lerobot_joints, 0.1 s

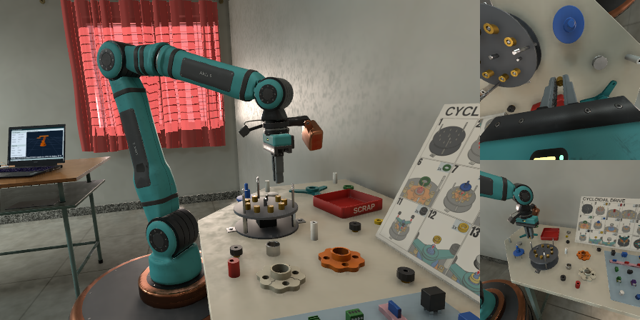R joints 16 -19 129 1 70 -37, 433 -104 89, 1 1 -100, -36 93 1, 13. Camera 490 -923 282, -19 97 -17, 98 18 -6
{"j1.pos": 16.1, "j2.pos": -18.6, "j3.pos": 128.6, "j4.pos": 0.8, "j5.pos": 69.7, "j6.pos": -37.2, "grip.pos": 11}

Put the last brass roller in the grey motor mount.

{"j1.pos": 25.3, "j2.pos": -18.0, "j3.pos": 128.2, "j4.pos": 0.1, "j5.pos": 69.8, "j6.pos": -42.7, "grip.pos": 0}
